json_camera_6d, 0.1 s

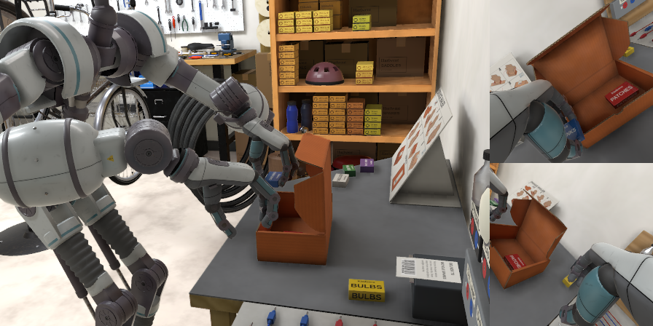R 4 116 950, 31 88 36, 93 -36 9, 50, tips 21 23 153, 29 93 155, 6 93 154. L 77 42 1317, 6 95 31, -96 -3 29, 36, tips 22 -27 153, 30 -83 155, 6 -84 155. Base. Camera 591, -6 -94 -32
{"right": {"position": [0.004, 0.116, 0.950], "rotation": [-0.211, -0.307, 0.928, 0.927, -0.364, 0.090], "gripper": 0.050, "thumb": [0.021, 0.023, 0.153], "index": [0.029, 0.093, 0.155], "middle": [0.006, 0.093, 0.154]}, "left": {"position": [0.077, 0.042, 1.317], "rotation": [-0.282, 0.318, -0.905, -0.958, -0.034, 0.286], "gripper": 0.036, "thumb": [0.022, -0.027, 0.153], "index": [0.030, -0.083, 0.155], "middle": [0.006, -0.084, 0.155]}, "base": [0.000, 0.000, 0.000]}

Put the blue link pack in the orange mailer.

{"right": {"position": [0.004, 0.116, 0.949], "rotation": [-0.211, -0.307, 0.928, 0.926, -0.366, 0.089], "gripper": 0.050, "thumb": [0.021, 0.023, 0.153], "index": [0.029, 0.093, 0.155], "middle": [0.006, 0.092, 0.154]}, "left": {"position": [0.076, 0.064, 1.264], "rotation": [-0.237, 0.328, -0.914, -0.970, -0.018, 0.244], "gripper": 0.021, "thumb": [0.022, -0.037, 0.152], "index": [0.030, -0.076, 0.153], "middle": [0.006, -0.080, 0.154]}, "base": [0.000, 0.000, 0.000]}
